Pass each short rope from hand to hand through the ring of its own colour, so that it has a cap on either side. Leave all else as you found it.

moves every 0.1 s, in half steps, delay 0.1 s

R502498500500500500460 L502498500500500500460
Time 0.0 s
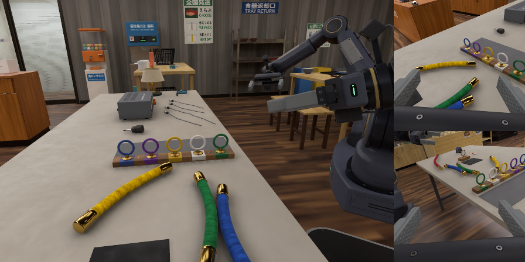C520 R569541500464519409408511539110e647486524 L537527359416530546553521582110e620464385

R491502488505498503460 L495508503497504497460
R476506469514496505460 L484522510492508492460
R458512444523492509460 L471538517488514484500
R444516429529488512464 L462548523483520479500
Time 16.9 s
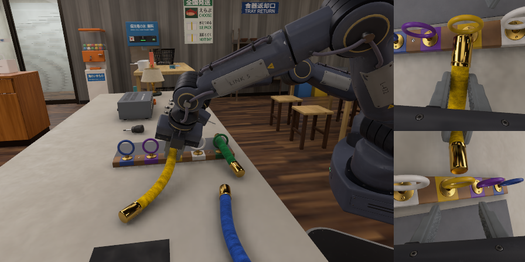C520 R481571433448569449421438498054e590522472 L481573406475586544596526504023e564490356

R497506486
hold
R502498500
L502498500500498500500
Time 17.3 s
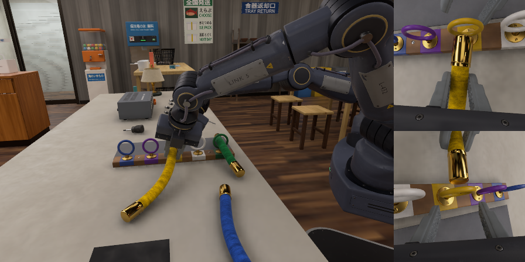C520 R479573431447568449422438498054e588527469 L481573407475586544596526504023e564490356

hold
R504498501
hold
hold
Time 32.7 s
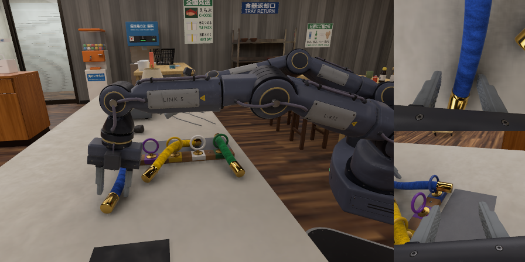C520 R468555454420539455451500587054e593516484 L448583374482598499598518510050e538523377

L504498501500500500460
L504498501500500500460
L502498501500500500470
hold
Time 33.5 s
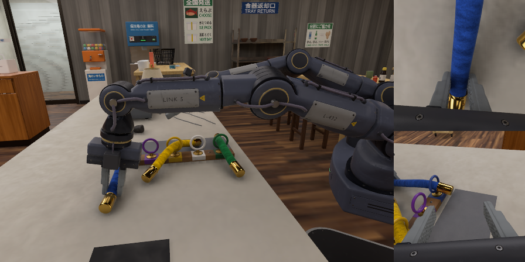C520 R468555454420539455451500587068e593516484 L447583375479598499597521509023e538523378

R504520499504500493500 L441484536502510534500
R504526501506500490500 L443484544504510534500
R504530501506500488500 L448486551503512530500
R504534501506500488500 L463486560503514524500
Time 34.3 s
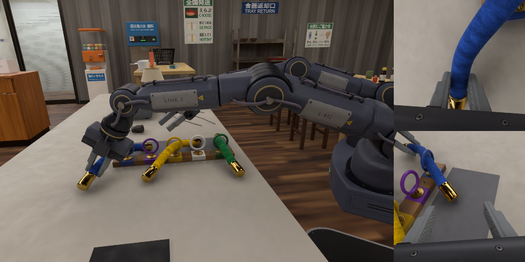C520 R469567454426553458451500587068e590522478 L429579396449585510585552493023e538521383

R504510501 L526488558503536495500
R502504501 L527488547501536496500
L528486543501536498500
L528486539501532498500
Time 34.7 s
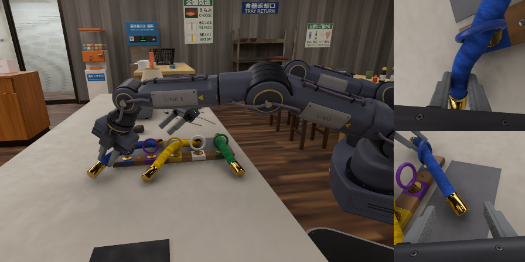C520 R469570454428557459451500587068e589524477 L433577407455586524582551473023e538521382

L524490533502526500500
L513492522500516500500
L506496509
L503498505
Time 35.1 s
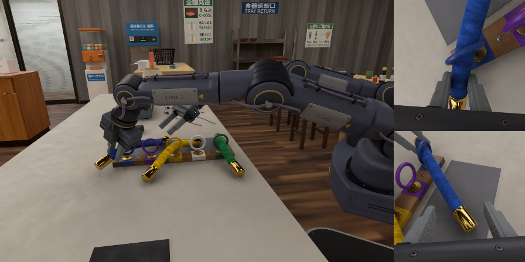C520 R469570454428557460451500587068e589525477 L437575413461586533576550457023e538521381

hold
hold
hold
R500504500499496506503
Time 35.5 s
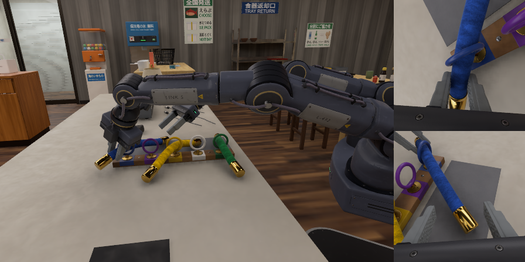C520 R469570454428557460451500587068e589525477 L437575413462586533575550457023e538521382

R494514499498494511500
R489536498497494513500
R487550497497496513500
R491550498500498508500
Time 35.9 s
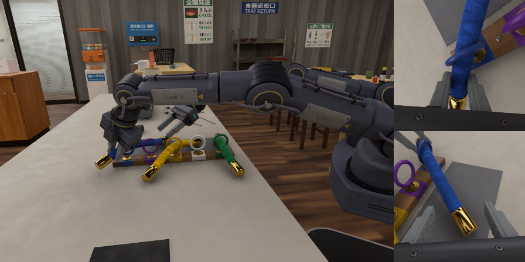C520 R467573454426552457448498585071e588529479 L437575413462586533575550457023e538521382

R495536497
R500516498
R504506499
hold
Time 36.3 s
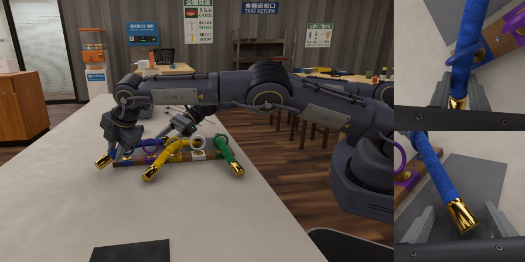C520 R465582453425549456447496585071e586537479 L437575413462586533575550457023e538521382

hold
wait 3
R506498501
hold
hold
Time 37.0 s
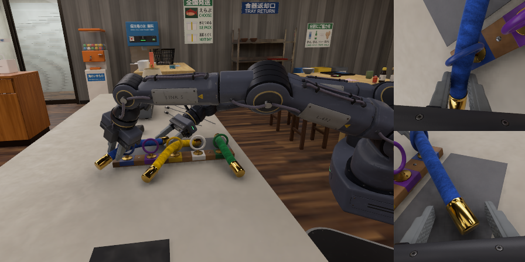C520 R465582453425549456447496585071e587537479 L437575413462586533575550457023e538521382

hold
R504498501500500500460
R504498501500500500460
R504498501500500500460
R504498501500500502460
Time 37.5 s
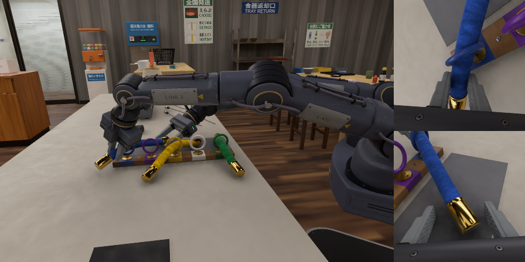C520 R465582453425549456447496585062e587537479 L438575413462586533575550457023e538521382

R504498501500500502460
R502498501500500500465
hold
hold
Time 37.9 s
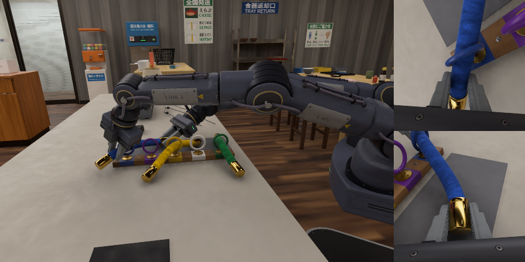C520 R465582453425549456447496585027e587537479 L438575413462586533575550457023e538521382

R504498501
hold
hold
L501498504500498500531
hold
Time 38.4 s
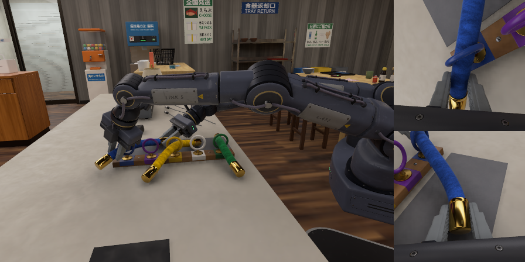C520 R465582453425549456447496585027e587537479 L438575413462586533575550457023e538521382

hold
hold
hold
hold
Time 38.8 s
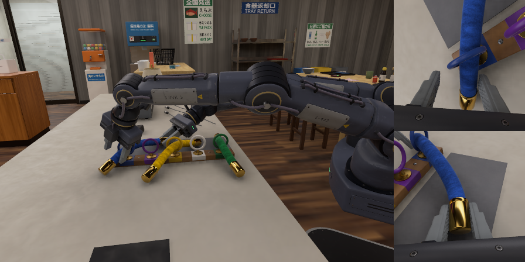C520 R465582454425549456447496585027e587537479 L437575414462586533576550457054e538522382

R504498501 L504494499
R503498505 L507482496
R503498512 L513464493
R503498512 L519442483
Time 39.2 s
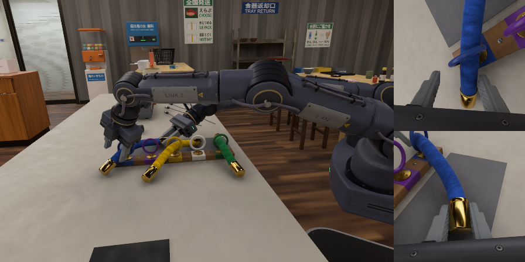C520 R465582454425549456447496585027e587537479 L438573413462586532576550458054e538521382

L528428477
R504498501 L531426466
L534430459
L530448462
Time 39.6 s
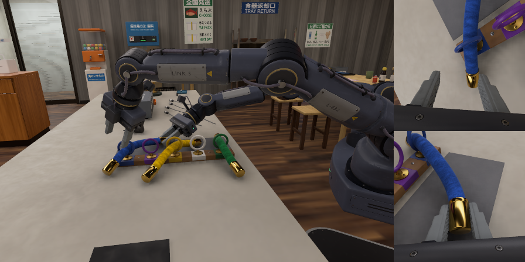C520 R465582455425549456447496585027e587537480 L443559407461586532576550458054e543510377

L523464474
L513482487
hold
hold
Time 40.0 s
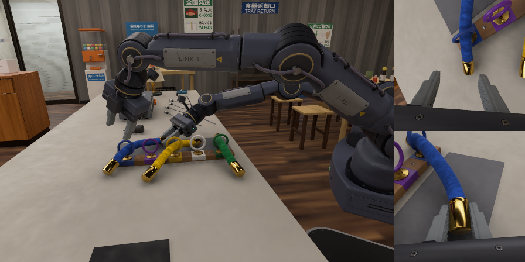C520 R465582455425549456447496585027e587538480 L446553402462586532576550458054e547504373

L502496501
hold
R504498501498500500540
R504498501498500500540
R504498501500500500540
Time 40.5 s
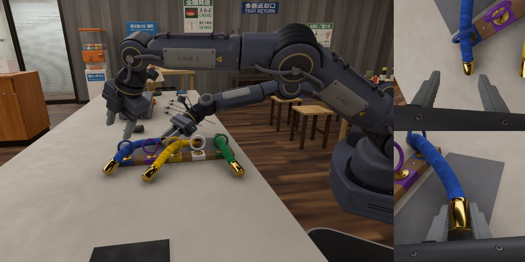C520 R465582455425549455447496585028e587537480 L446553402462586532576550458054e547504373

R502496500500500500535
hold
R504498499
R507496503
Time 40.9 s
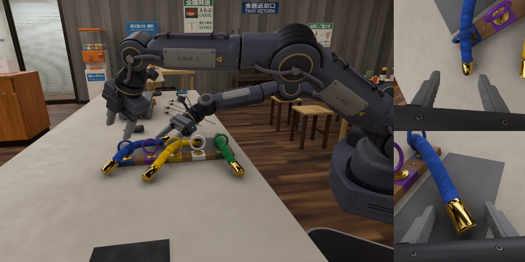C520 R465582455425549455447496585070e586538480 L446553402462586532576550458054e547504373

R514482507
R524462513
R535434517
R539416518
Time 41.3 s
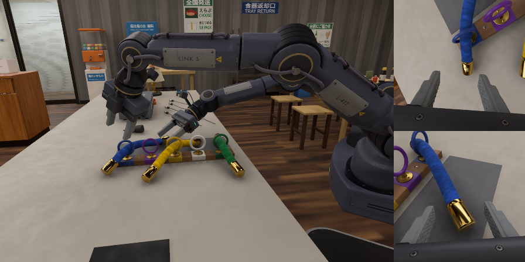C520 R468577457425549456447496585070e588531482 L446553402462586532576550458054e547504373

R536404512
R532404505
R525422500e522446489
R517446502
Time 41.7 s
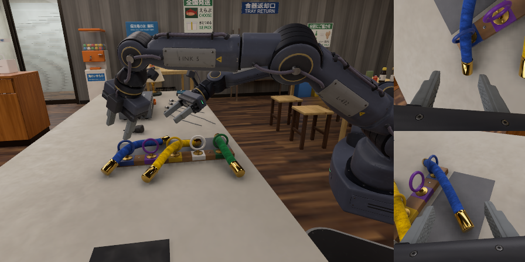C520 R475557458425549455447496585070e595512486 L446553402462586532576550458054e547504373

R509472502
R504488501
hold
hold
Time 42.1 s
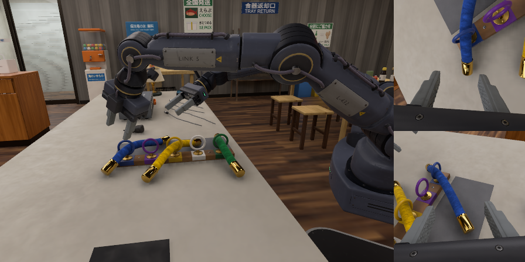C520 R476553459425549455447496585070e597507485 L446553403462586532576550458054e547504373

hold
hold
hold
hold
